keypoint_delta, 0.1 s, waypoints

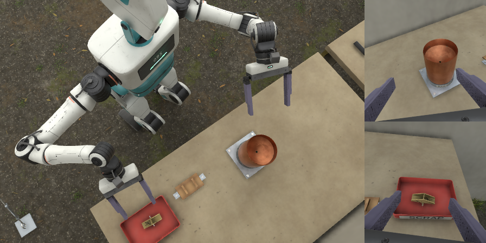R -152 938 -85, 36 66 -66, -88 0 -47, 100. L 315 852 265, 20 62 -76, -97 0 -25, 128. Base. Camera 1927, 0 97 24, 100 0 0

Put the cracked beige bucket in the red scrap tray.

done
